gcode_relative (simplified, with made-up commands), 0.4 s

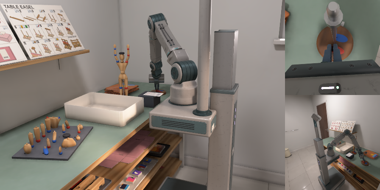R 415 -476 49, 18 -46 -87, -93 -36 0, 5. Base. Camera -362 1367 564, 42 -86 -27, -90 -43 -3

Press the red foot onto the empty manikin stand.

G91 G1 X-0.6 Y0.1 Z2.0 A-0.1 B-0.1 C0.0 S19.7
